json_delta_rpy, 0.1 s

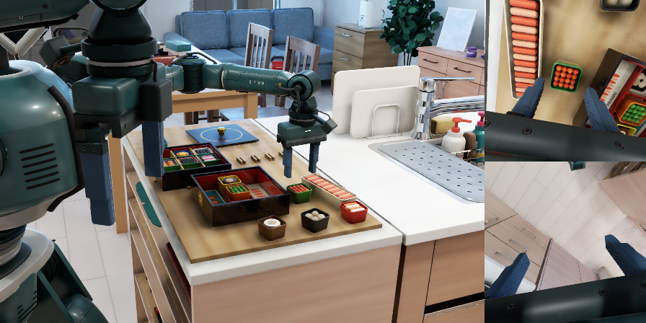R 391 -274 359, 0 0 -100, 0 100 0, 110. L 464 462 94, 0 0 -100, -76 -65 0, 58. Base. Camera 633 -742 590, -23 90 -37, 97 25 0

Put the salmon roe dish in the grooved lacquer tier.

{"left": {"position": {"x": -0.6, "y": 0.3, "z": -12.8}}}
